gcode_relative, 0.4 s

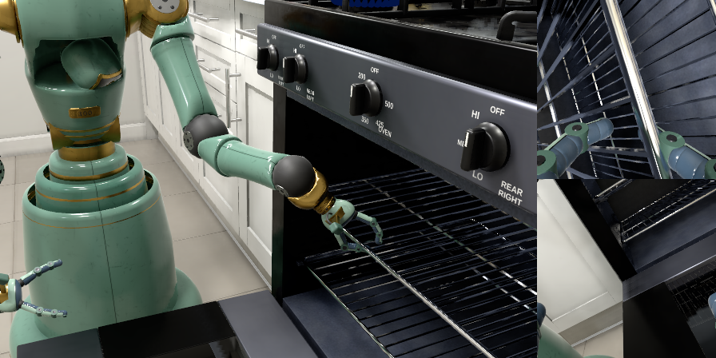R 354 -96 177, 2 100 -7, 90 -5 -44, 83, tips 0 -50 96, 0 49 97. L 552 385 257, 40 64 -65, -34 -55 -76, 13, tips 0 12 94, 0 -12 96. Camera 1158 -68 691, -84 37 -40, 40 92 1

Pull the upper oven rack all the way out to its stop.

T1 G91 G1 X-0.2 Y-0.5 Z0.0
T2 G91 G1 X0.9 Y-63.3 Z0.2 A0.0 B0.0 C0.0 S0.1
